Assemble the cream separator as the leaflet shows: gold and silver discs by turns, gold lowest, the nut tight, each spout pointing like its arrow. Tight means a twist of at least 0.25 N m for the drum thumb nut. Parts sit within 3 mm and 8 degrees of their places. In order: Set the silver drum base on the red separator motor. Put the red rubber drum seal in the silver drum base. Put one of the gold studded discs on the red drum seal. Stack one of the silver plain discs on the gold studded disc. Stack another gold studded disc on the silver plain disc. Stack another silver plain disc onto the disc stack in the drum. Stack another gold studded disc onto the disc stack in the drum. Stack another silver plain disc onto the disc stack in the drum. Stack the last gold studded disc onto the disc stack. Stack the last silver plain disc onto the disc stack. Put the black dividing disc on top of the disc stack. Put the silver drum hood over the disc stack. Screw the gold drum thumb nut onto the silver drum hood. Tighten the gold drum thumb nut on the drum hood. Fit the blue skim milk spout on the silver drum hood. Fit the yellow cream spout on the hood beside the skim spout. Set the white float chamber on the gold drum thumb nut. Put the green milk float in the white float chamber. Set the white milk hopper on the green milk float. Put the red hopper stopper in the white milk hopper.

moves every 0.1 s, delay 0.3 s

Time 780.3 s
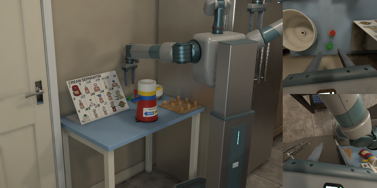C518 R683580810500600500414500449060e750544769 L474694879499600499436499423068e484610796

R500524498e499524502 L499524499e502526502
R499524498e499524502 L499524499e503526502
R499523498e498523501 L500522499e502526502
R499519498e497521500 L500518498e501524501
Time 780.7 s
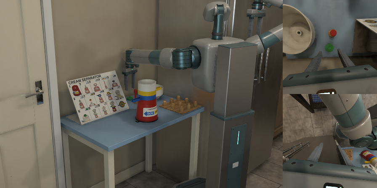C518 R683589810500600500414500449060e750552769 L474703879499600499436499423068e484619796

R500511498e497514500 L500511498
hold
hold
hold
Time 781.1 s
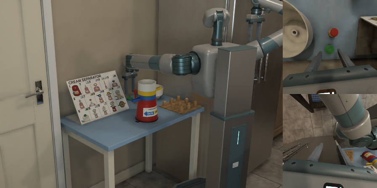C518 R683596810500600500414500449060e750561769 L474710879499600499436499423068e484627796

L501512500
L502523501500501500500
L502531500
L501529500
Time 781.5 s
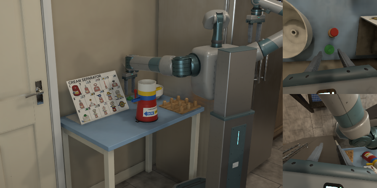C518 R683597810500600500414500449060e749562768 L474711879499600500436499423068e483629796

L500520498
hold
hold
L500500499500500500477
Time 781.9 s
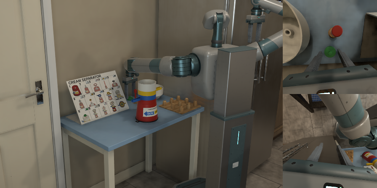C518 R683597810500600500414500449060e749562768 L475721880499600499436499423068e487635798

hold
L500499499
hold
L500497498
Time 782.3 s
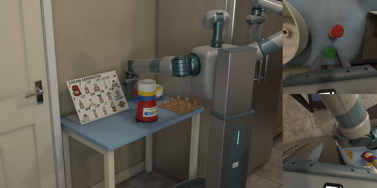C518 R683597810500600500414500449060e749562768 L475722880499600499436499423050e487635798

L500489498
L500477498
L501461496
L501447493
L503438487
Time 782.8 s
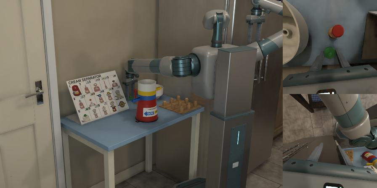C518 R683597810500600500414500449060e749562768 L475721880499600499436499423050e487635798

L506433481
L509434473
L510436467
L512439460
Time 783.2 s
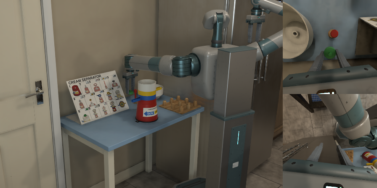C518 R683597810500600500414500449060e749562768 L475706878499600500436499423050e481626794

L514443455
L516447450e474470462
L517452447e476471460
L518456443
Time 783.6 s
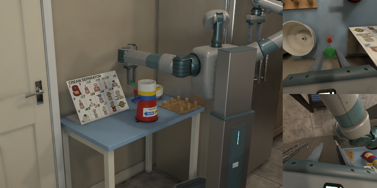C518 R683597810500600500414500449060e749563768 L478685869499600500436499423050e470614784

L519461440
L520465438
L521468437
L521472435
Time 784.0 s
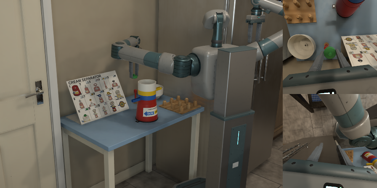C518 R683597810500600500414500449060e749562768 L484668852498600500436499423050e462604770

L522476433e486487457
L522480432e487488455
L523483431e489489456
L523488431
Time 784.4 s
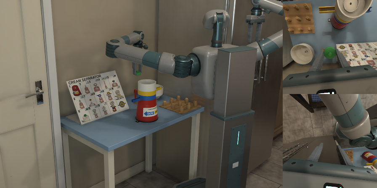C518 R683597810500600500414500449060e749562769 L491657832499600500436499423050e455598755

L523493430
R500500499 L523500431
L522507435e493503460
L517517449
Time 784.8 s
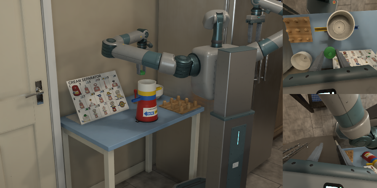C518 R683597809500600500414500449060e749562769 L498651809498600501436499423050e451594740

L512524466
L507521482
hold
hold
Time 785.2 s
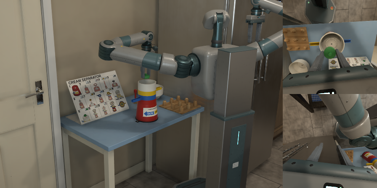C518 R682597809500600500414500449060e749562769 L505653788499600500436499423050e449595727

hold
hold
hold
L500508499
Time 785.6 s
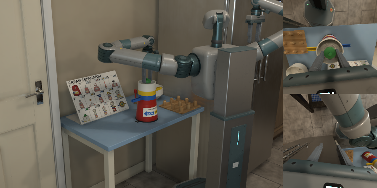C518 R682597810500600500414500449060e749562769 L506658784499600499436499423050e448598725

L501516498
L501520498
L501518498
L501512498
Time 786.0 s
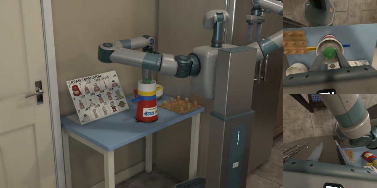C518 R683597809500600500414500449060e749562769 L507660784499600499436499423050e448599725

hold
hold
hold
hold
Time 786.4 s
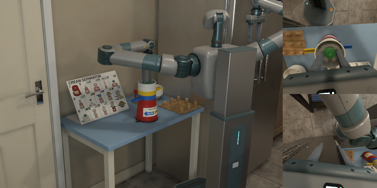C518 R682597810500600500414500449060e749562769 L507665784499600499436499423050e447602725

L500499499500500500514
hold
hold
hold
L501492500
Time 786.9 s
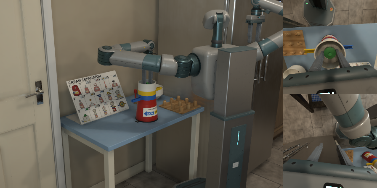C518 R682597810500600500414500449060e749562769 L507666784499600499436499423054e447602725

L500479500
L501467505500498500500e503480504
L502460515500495500500e506475514
L504465530500492500482e508477529
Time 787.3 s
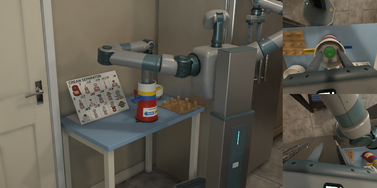C518 R682597809500600500414500449060e749562769 L507664784499600499436499423064e447602725

L506477548500491500500e510482544
L507492561500490500500e513489555
L508504567500490500500e515494559
L508511568501491501500
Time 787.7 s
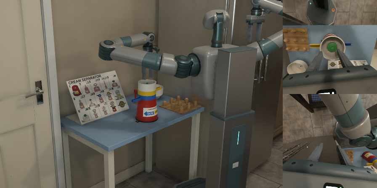C518 R683597809500600500414500449060e749562769 L508652792500600499442499419046e450594732

L508516567501492501500
L508519567501492501500
L507523567501493500500
L507525566502493500500
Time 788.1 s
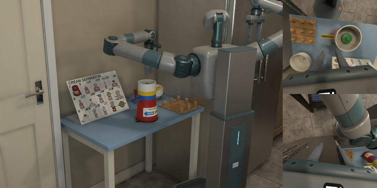C518 R682597810500600500414500449060e749562769 L510654812500600498450498414046e453592747

L507527566502493500500
L507528564502493500500e528514549
L507529564501493501500
L506530563501494501500
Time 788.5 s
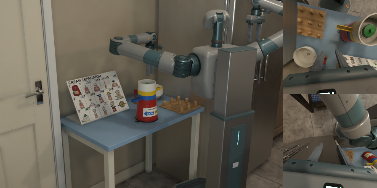C518 R683597810500600500414500449060e749562769 L512661835500600498457498410046e461596766

L506532563502493501500
L506534562502493500500
L506536561502493501500
L506538558502492501500
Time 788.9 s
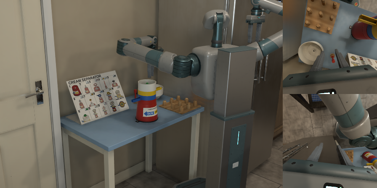C518 R683597810500600500414500449060e749562768 L515671857500600497465498407046e471601783

L506541556502491501500
L505542549502491501500
L503542539501492500500
L501533525501493501500
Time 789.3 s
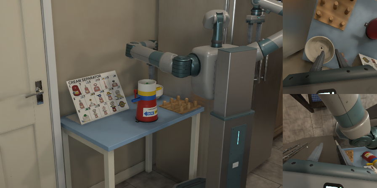C518 R683597810500600500414500449060e749562768 L517683877500600498473498404046e484609798

L500520512
hold
hold
hold
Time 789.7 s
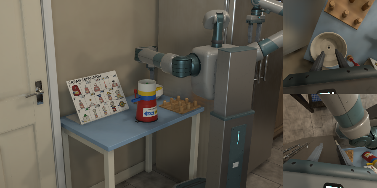C518 R683597810500600500414500449060e749562768 L518696890500600498482498402046e498618808

hold
hold
hold
L499499499
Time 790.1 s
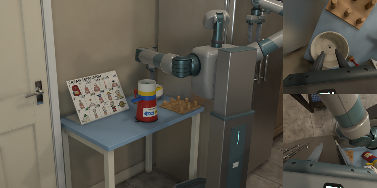C518 R683597810500600500414500449060e749562768 L518697890499600499483499401046e499619809

hold
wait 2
L499509498
L499520498
L499532498
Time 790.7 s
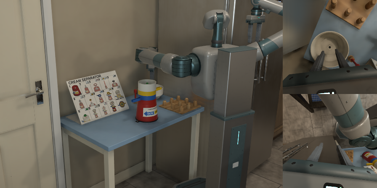C518 R683597810500600500414500449060e749562768 L518697890499600499483499401046e499619809

L500538499
L500540499
L500541499
L500536498
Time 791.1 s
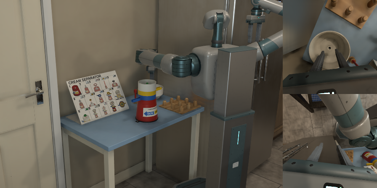C518 R683597810500600500414500449060e749562768 L518702890500600499483499401046e500623809

L499529498501500500500
L500518498
hold
hold
